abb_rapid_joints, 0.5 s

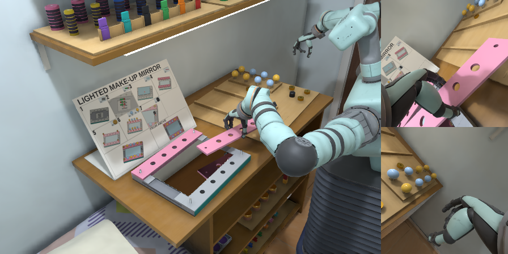R joints 62 136 -45 123 120 -48 41, 467 -425 138, 0 1 -100, 100 -9 0, 34, tips 15 6 105, 18 73 105, 4 32 88. L joints 73 103 -41 134 102 -68 61, 485 257 85, 0 0 -100, -94 34 0, 53, tips 13 -6 104, 18 -71 105, 3 -72 105. Torso joints 96. Base. Camera 84 1130 754, 47 -68 -56, -84 -54 -5
T_ROB_R: MoveAbsJ [62.2,135.8,-45.2,123.4,120.0,-48.0,40.8], vmax, fine, tool0;
T_ROB_R: g_MoveTo 33.8;
T_ROB_R: Set_thumb [14.9,5.9,104.5];
T_ROB_R: Set_index [17.6,73.0,105.3];
T_ROB_R: Set_middle [4.4,31.7,88.4];
T_ROB_L: MoveAbsJ [72.5,102.9,-40.8,134.5,101.7,-68.3,60.8], vmax, fine, tool0;
T_ROB_L: g_MoveTo 52.9;
T_ROB_L: Set_thumb [12.7,-6.0,104.4];
T_ROB_L: Set_index [17.9,-71.3,105.4];
T_ROB_L: Set_middle [3.3,-71.9,105.1];
Set_torso [96.2];
Set_base [0.0,0.0,0.0];

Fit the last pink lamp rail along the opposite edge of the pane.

T_ROB_R: MoveAbsJ [62.3,136.0,-45.1,123.3,120.2,-48.2,40.8], vmax, fine, tool0;
T_ROB_R: Set_thumb [15.0,6.0,104.5];
T_ROB_R: Set_index [17.4,72.2,105.4];
T_ROB_R: Set_middle [4.6,31.4,88.5];
T_ROB_L: MoveAbsJ [69.0,128.1,-55.2,126.2,116.5,-43.0,25.8], vmax, fine, tool0;
T_ROB_L: g_MoveTo 38.5;
T_ROB_L: Set_thumb [13.8,-23.0,103.1];
T_ROB_L: Set_index [16.9,-59.8,104.4];
T_ROB_L: Set_middle [3.4,-65.9,104.2];
Set_torso [95.3];
Set_base [0.1,0.1,0.0];
